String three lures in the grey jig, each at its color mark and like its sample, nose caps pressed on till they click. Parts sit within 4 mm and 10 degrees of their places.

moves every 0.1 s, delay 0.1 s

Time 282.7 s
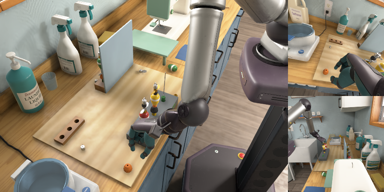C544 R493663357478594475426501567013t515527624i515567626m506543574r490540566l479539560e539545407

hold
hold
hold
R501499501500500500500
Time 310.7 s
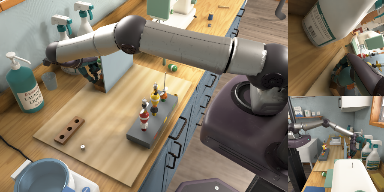C544 R446672457537592490526500597003t515533624i516558625m507543569r490540561l479539555e494583396

R488448499498501503500
R486437498497501504500
R487431495497501504500m500501499r500501499
R488428490497500504500
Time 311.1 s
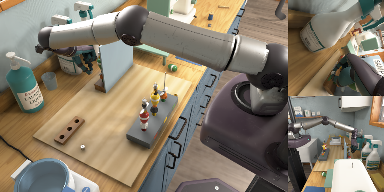C544 R442655456533593488526503596003t515533624i516558625m507544567r490541560l479540554e495575397

R494431479497500504500
R501439465496499503500
R511453451496498502500
R519469440497497501500e519442464
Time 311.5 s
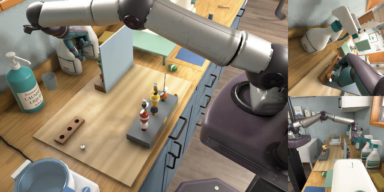C544 R440636447530594485526507596003t515533624i516558625m507545566r490541559l479540554e498560391

R526486434498496500500
R531500432499496499500
R532516438500495498500
R531532449502496498500
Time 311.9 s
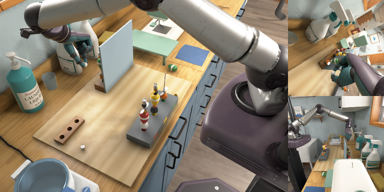C544 R449635425531594485521509597003t515533624i516558625m507545566r490541559l479540554e505545379

R526548466503496498500
R520560483505497499500
R512567495505498499500
R503569501505498498500
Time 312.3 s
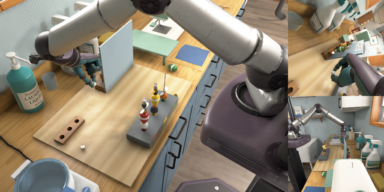C544 R455653420533594490518504598003t515533624i516558625m507545566r490541559l479540554e503547372

R495564502504499497500
R489555500502499496500
R488544499
R492533499500500498500
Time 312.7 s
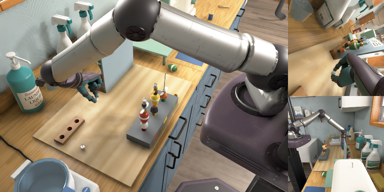C544 R452668420537593493517501599003t515533624i516558625m507545566r490541559l479540554e496562372

R496521500
R499511500
hold
hold
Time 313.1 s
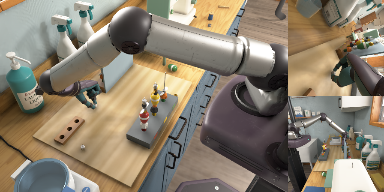C544 R451674420538592493517500599003t515533624i516558625m507545566r490541559l479540554e494568372

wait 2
Rt500503499i500498499
R501500500t500499500i500499500
Rt500498500i500502500
Rt500496500i500504500
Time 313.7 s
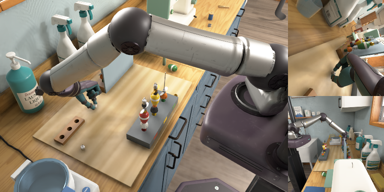C544 R451674420537592493517500599005t515531624i516559626m507545566r490541559l479540554e494568372

Rt500495500i499508500m500500502r500500502l500500501
Rm500498504r500500503l500500502
Rt500499500m500499505r500500503l500500503
Rm500500505l500500502
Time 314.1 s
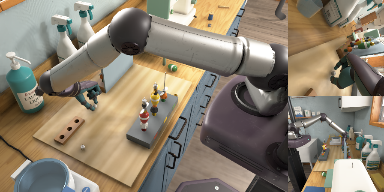C544 R451674420537592493517500599013t515527624i515566626m507543570r490541562l478540556e494568372

Rm500500502r500500502l500500502
Rm499500502r500500502
R502499500500500501500
R503499500501500504500r500500502l500500501
R503499500502500509500r500499501
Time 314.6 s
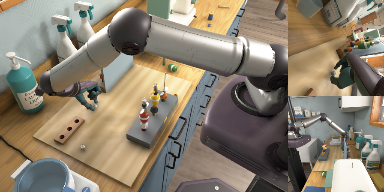C544 R451674420537593493517501599012t515527624i515567626m506543573r490541564l478540558e494568372

R504498500503499514500r500499501l501499501
R505498499503499519500m500500501
R506498499504499522500
R506498499504499524500
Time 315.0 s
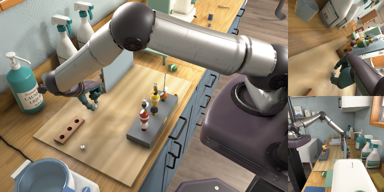C544 R451674420521598496516500599012t515527624i515567626m506543574r490540566l479539559e497561368

R506498499504499525500
R507499498504499526500
R507499498504499526500
R507499498504499526500
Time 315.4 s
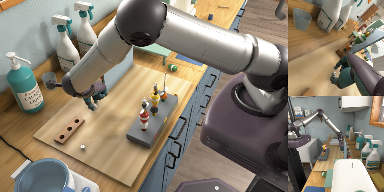C544 R452674419494600501515500599012t515527624i515567626m506543574r490540566l479539559e500555359

R506499498504499524500
R506500499503499521500
R505499499502499517500
R504499500501499512500
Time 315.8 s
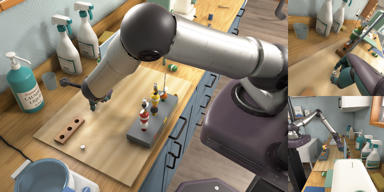C544 R452674419472596504514500599012t515527624i515567626m506543574r490540566l479539559e502558347

hold
hold
R501499500
hold
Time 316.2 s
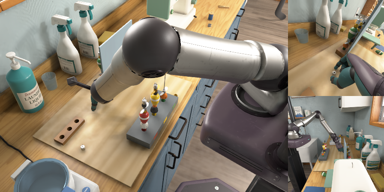C544 R452674419466594504514501599012t515527624i515567626m506543574r490540566l479539559e503559343

hold
Rt500504501i500494500
hold
Rt500505500i500493500
Rt500506500i501493500
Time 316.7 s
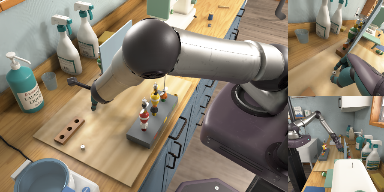C544 R452674419466594504514501599007t515530625i515562626m506543574r490540566l479539559e503559343

Rt500506500i501493500
Rt500502499i501496499
Rt500506497i501493497m500500498r500500498l500500499
Rm500500497r500500497l500500497
